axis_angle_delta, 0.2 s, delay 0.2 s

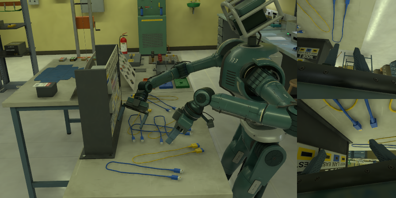R 602 -5 945, 38 65 -66, -92 30 -24, 110. L 422 370 1058, 56 -14 -82, 26 97 1, 37. Base. Camera 480 1387 1615, 2 -93 -37, -100 0 -3

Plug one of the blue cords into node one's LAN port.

right position: -2.0 -0.1 -2.3; rotation: 0.15 0.94 -0.30 14.2
left position: -0.1 0.0 0.1; rotation: -0.34 -0.94 0.04 0.1
